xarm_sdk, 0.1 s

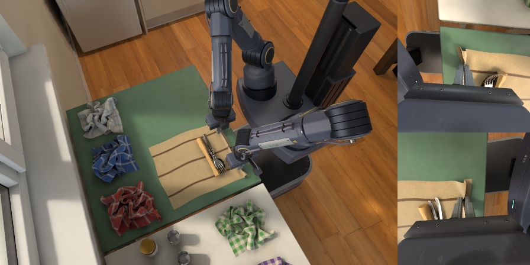R 345 -7 815, 0 0 -100, -100 4 0, 7. L 352 173 815, 0 -1 -100, 100 -3 0, 2. Base. Camera 651 490 1867, -19 -44 -88, -90 44 -3
right.set_servo_cartesian([344.8, -6.5, 815.2, -179.9, 0.0, -92.3])
right.set_gripper_position(53)
left.set_servo_cartesian([352.3, 173.3, 815.1, -180.0, 0.3, 88.3])
left.set_gripper_position(18)
base.move(0.0, 0.0, 0.0)

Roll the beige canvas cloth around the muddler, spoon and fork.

right.set_servo_cartesian([348.9, -6.0, 825.5, -180.2, 0.0, -92.0])
right.set_gripper_position(42)
left.set_servo_cartesian([354.8, 172.7, 825.2, -179.7, 0.1, 88.0])
left.set_gripper_position(0)
